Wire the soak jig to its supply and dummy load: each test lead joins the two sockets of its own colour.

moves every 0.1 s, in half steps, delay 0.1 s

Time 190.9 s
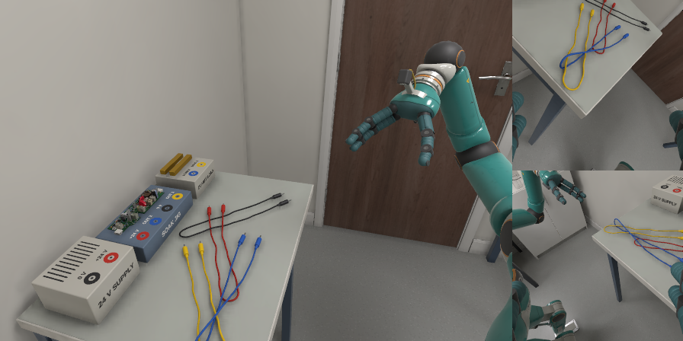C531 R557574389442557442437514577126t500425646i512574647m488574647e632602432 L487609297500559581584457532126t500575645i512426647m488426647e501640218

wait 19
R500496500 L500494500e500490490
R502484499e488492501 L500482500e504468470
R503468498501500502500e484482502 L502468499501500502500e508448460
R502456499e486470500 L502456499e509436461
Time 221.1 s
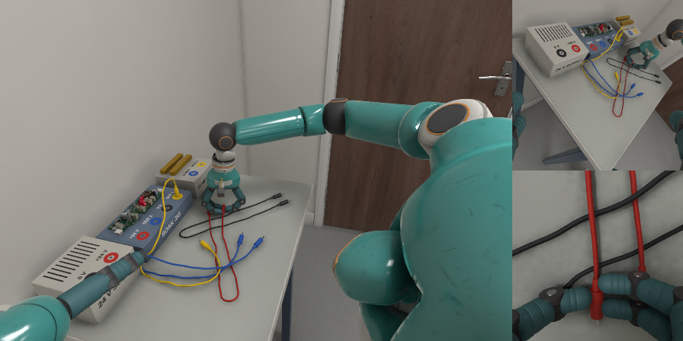C531 R469644432491600500401491491005t500487630i512509630m488510631e547579446 L449575305489559580580457543126t500575645i512426647m488426647e488587211

Rt500504498i500499499m500495498
Rm500496498
Rm500497499
Ri500498499m500497499
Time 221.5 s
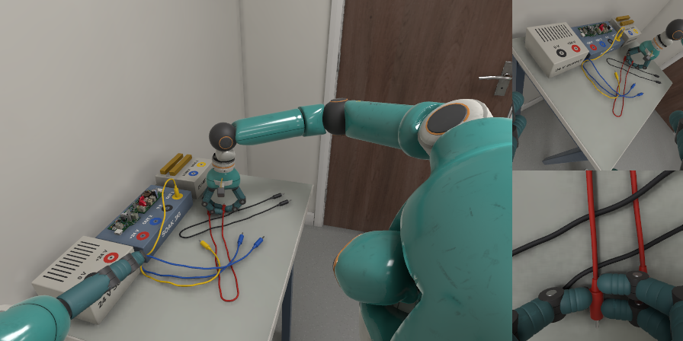C531 R469645432491600500401491491004t500487629i512508630m488510631e547579446 L449575305489559580580457543126t500575645i512426647m488426647e488587211

Rt500504498m500496498
Rt500505498i500497498
hold
R495486494499502501500t500506498i500496498m500495498
R488462484500506506500
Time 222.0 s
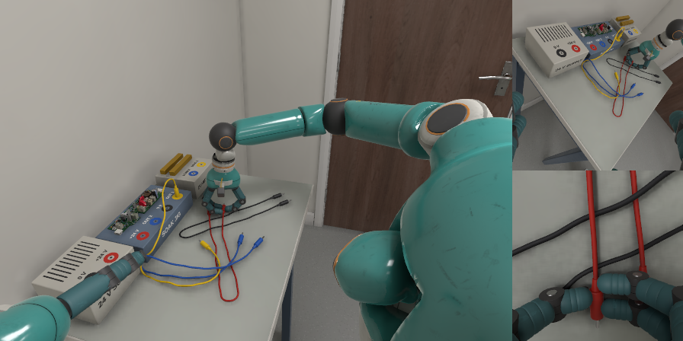C531 R469645432491600500401491491004t500487629i512508630m488510631e547579446 L449575305489559580580457543126t500575645i512426647m488426647e488587211

R480448469496516517500t500507496i500495497m500493497
R471452453492532534500e525488513
R466462444486542545500t500508495i500493496m500492496
R464470441482544549500
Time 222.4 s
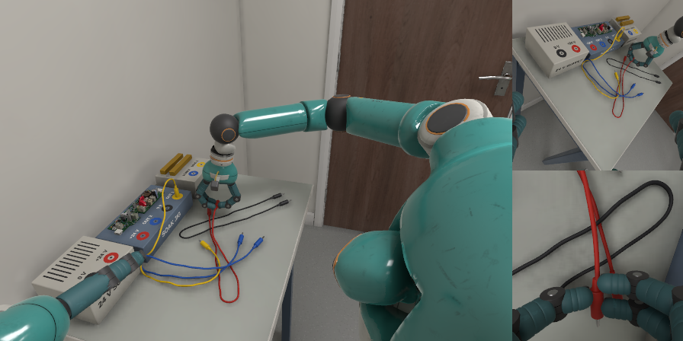C531 R464635425477597499403478505004t500488630i512508630m488510631e549576447 L448575305489559580580457543126t500575645i512426647m488426647e488587211

R458474438478544547500
R456472432475544547500t500509494i500492495m500491495
R453472429470542548500
R450472426468540548500t500510493m500490494
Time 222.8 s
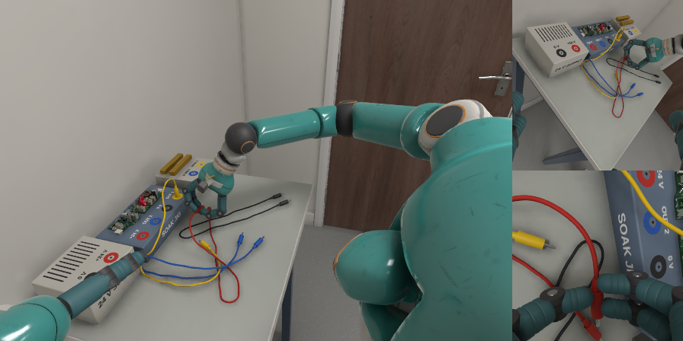C531 R454628412444583498424450540004t500488630i512508630m488510631e553582447 L448575305489559580580457543126t500575645i512426647m488426647e488587211

R447472426463540546500
R445470426461538546500t500511493i500491495m500489494
R446470428459536547500
R447470429456534547500t500512492i500490494
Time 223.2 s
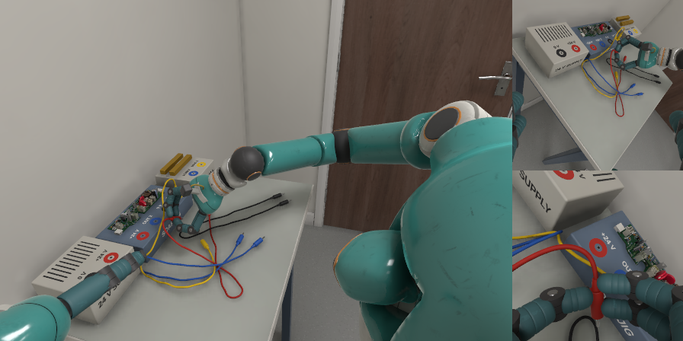C531 R443621395419559499459445573004t500488630i512508630m488510631e550600438 L449575305489559580580457543126t500575645i512426647m488426647e488587211

R450474432454530547500
R451476439454528547500t500513491i500489493m500488493
R451476442452524548500t500514490m500487492e496586369
R451478445451522550500e496570358
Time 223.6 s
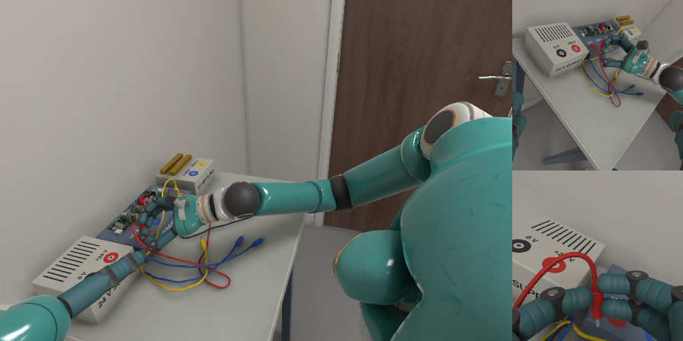C531 R433615383405532503491463592004t500488630i512508631m488510631e547622415 L449575305489559580580457543126t500575645i512426647m488426647e488587211

R453488454459516542500t500515490i500488493m500486492e495550365
R457500466477508526500e488522403
R469506480491504511500t500516488i500487492
R485502492t500517488m500485491
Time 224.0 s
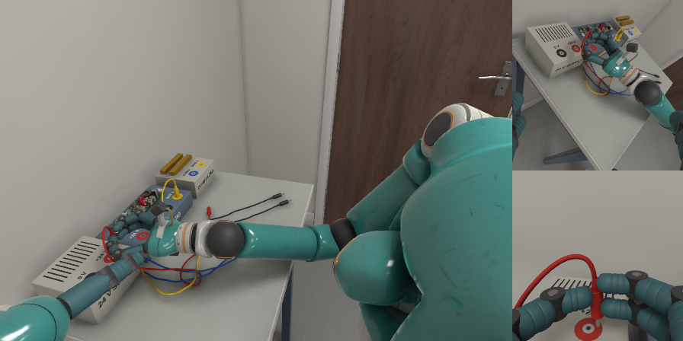C531 R422611372401504511511495599004t500488630i512508631m488510631e545633390 L449575305489559580580457543126t500575645i512426647m488426647e488587211

hold
Rt500518487i500486491m500484490
hold
hold
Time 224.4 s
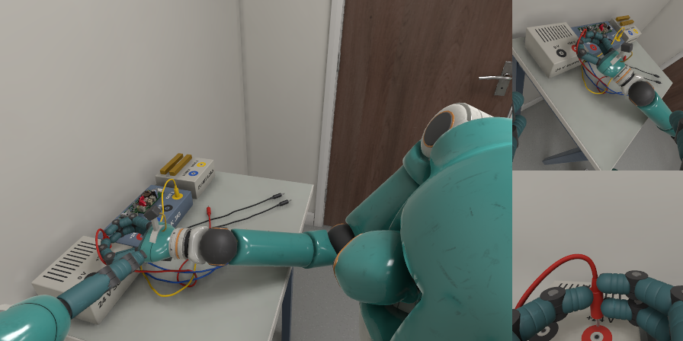C531 R419612370401502512512497599003t500488630i512508631m488510631e544632387 L449575305489559580580457543126t500575645i512426647m488426647e488587211

Rt500519485i500485490m500483489
R500502500499500501500
R497506500497500503500
R497512500497500503500t500520484i500484489m500482488
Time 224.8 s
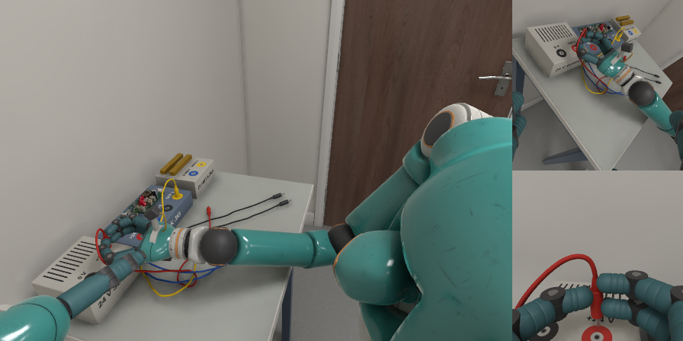C531 R419612370401501512512497599003t500488630i512508631m488510631e544633387 L449575305489559580580457543126t500575645i512426647m488426647e488587211

R497512500
R500512500499500501500
R500510500t500522483i500483488m500481487
R500512500
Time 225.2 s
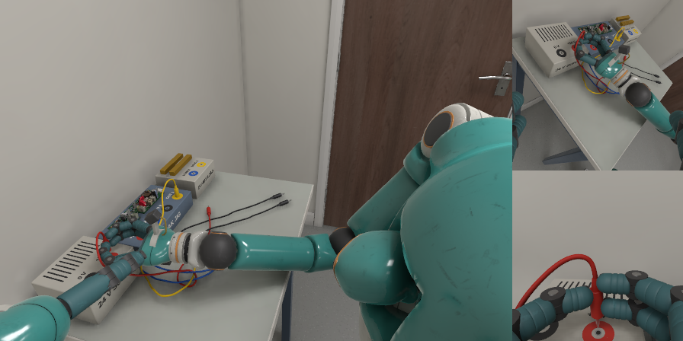C531 R418614370401500512512499599003t500488630i512507631m488510631e545633384 L448575305489559580580457543126t500575645i512426647m488426647e488587211

R500510500
R500510500t500523481i500481487m500479486
R500506500
R500504500500500500500
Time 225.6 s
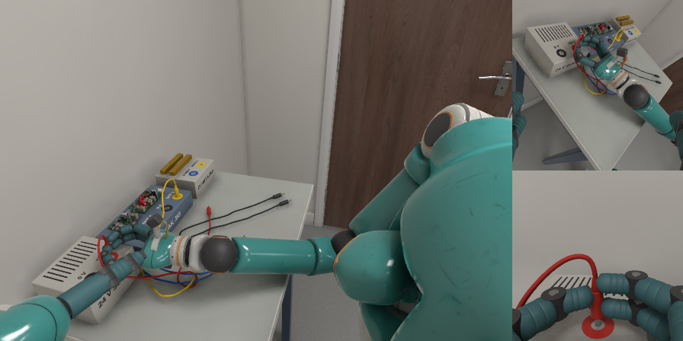C531 R418616370401500512512499599003t500488630i512507631m488510631e546634383 L449575305489559580580457543126t500575645i512426647m488426647e488587211

Rt500524480i500480486m500478486
hold
hold
R500508500
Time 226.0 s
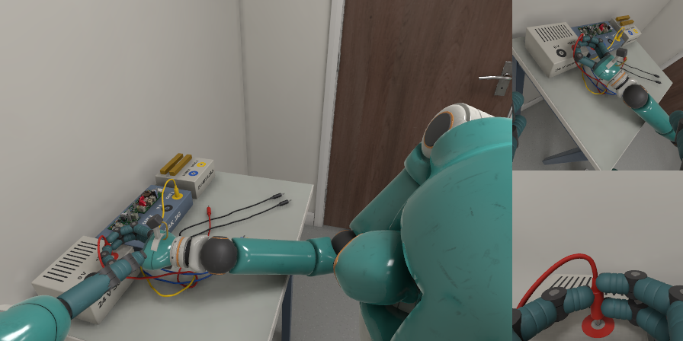C531 R418617370401499512512499599002t500489631i512507632m488510632e546634383 L449575305489559580580457543126t500575645i512426647m488426647e488587211

R500516500
R500524500
R500528500
R499528501
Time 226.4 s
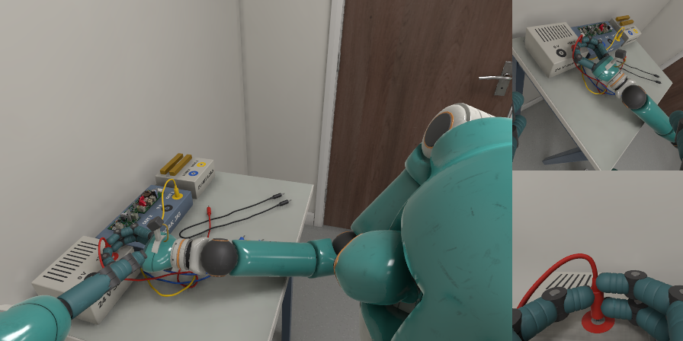C531 R418618370401499511511499599002t500489631i512507632m488510632e547634382 L449575305489559580580457543126t500575645i512426647m488426647e488587211

R500530503
R500526503
hold
hold
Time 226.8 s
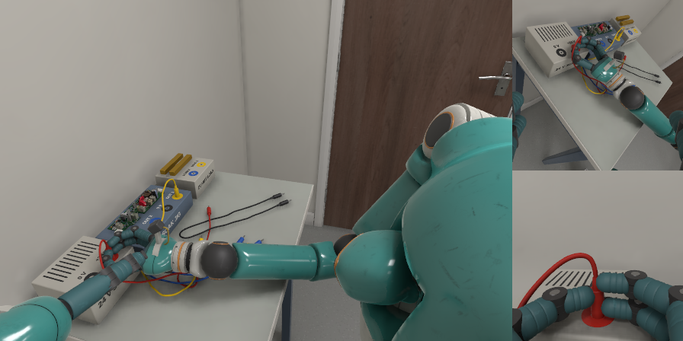C531 R418619370401498511511499599002t500489631i512507632m488510632e547635381 L449575305489559580580457543126t500575645i512426647m488426647e489587211

R500512503i500479484m500477484e501502510
R501502501e499500514
R501500501
R501496501
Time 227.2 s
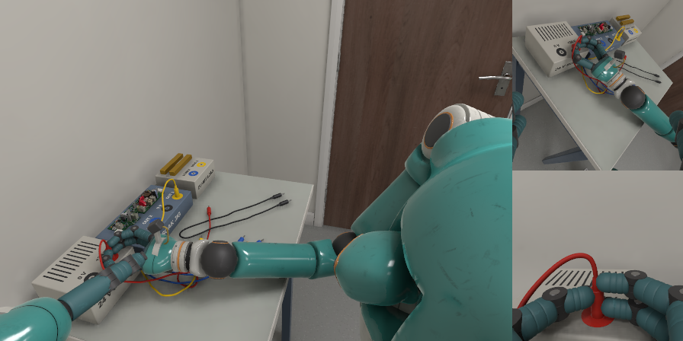C531 R418619370401499511511499599002t500489631i512507632m488510632e547635382 L449576305489559580579457543126t500575645i512426647m488426647e488588211

hold
hold
hold
hold
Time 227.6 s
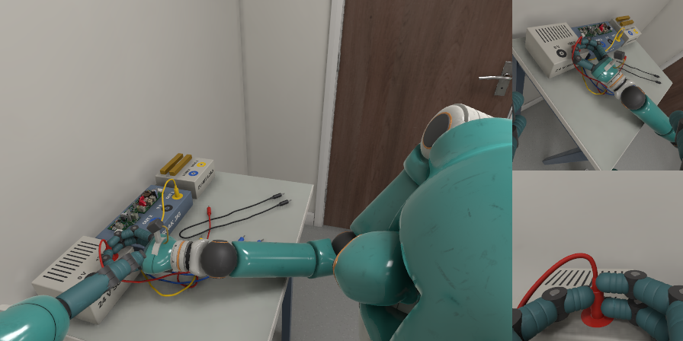C531 R418619370401500512512499599002t500489631i512507632m488510632e547635383 L448575305489559580580457543126t500575645i512426647m488426647e488587211

R500500500i500480485m500478485
R500502500t500517485i500487489m500484489
Rt500504495i500501496m500498496
R501502499t500492500i500511499m500508499
R504502499t500490500i500513499m500510499
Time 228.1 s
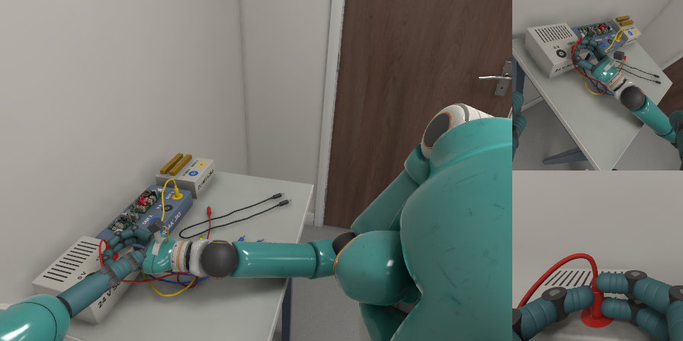C531 R418619370401499512512499599003t500488630i512507631m488510631e547635382 L449575305489559580580457543126t500575645i512426647m488426647e488587211

R510500499t500489501m500510500
R525490510t500492499i500505500m500505500
R541478522504498496500m500501500
R544480544519496483500t500499499
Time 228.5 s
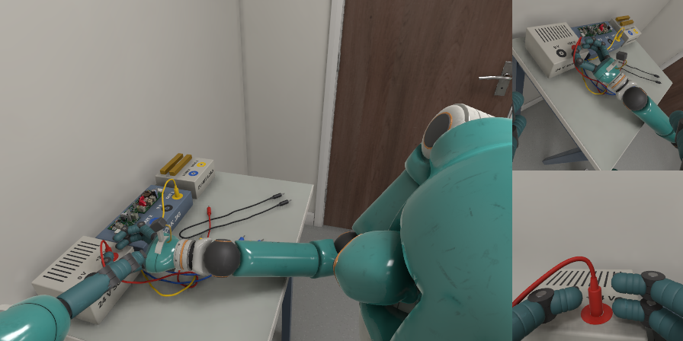C531 R421618371401499512512499599024t500478630i512519630m488520630e549635384 L448575305489559580580457543126t500575645i512426647m488426647e488587211

R541490560537492467500t500502500e500454647
R535498566548486457500t500503500e490424662
R532504565551482455500e488404648
R532508563549478453500
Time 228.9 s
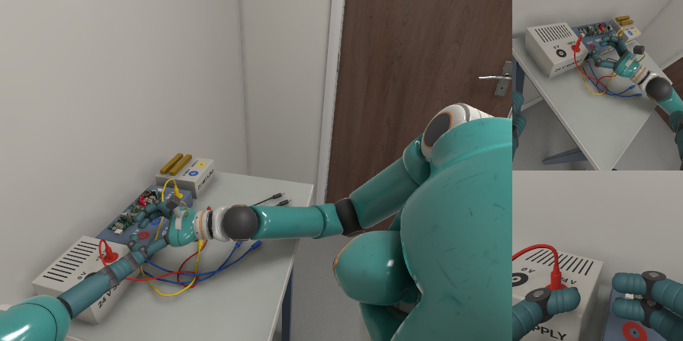C531 R430615382402518508503474597024t500478629i512519630m488519630e550627411 L449575305489559580580457543126t500575645i512426647m488426647e488587211

R533510564549474453500
R534514568546470453500
R534514568544466456500
R534514568542464454500e505382565
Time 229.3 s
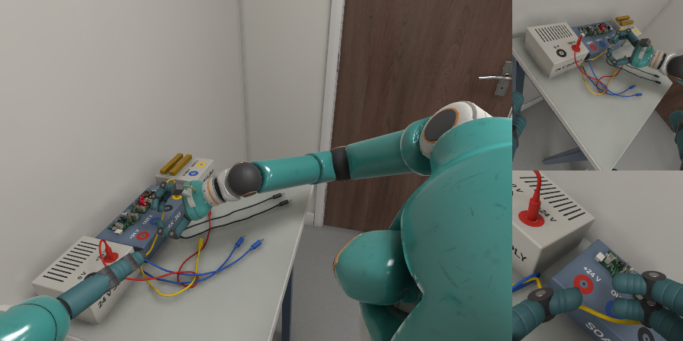C531 R437618396412548502472445578023t500479629i512519630m488519630e550603436 L449575305489559580580457543126t500575645i512426647m488426647e488587211

R535514566539464454500e502392547
R535512566537464454500
R533512564534462454500
R532512560530460452500
